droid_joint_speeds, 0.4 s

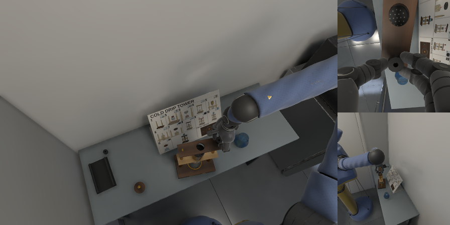R joints 135 55 -129 144 -70 14 -166, 481 -298 376, 0 0 -100, 93 -37 0, 19, tips 0 -21 176, 15 21 177, -15 21 177. Torso joints 878. Base. Camera 322 87 1342, 39 -25 -89, -56 -83 -1

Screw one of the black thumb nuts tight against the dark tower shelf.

[-0.04, 0.00, 0.00, 0.01, 0.01, -0.04, 0.01, 0.97, 0.000, 0.000, 0.000, 0.000, 0.000, 0.000, 0.000, 0.000, 0.000, 0.000, 0.000, 0.000, 0.000]
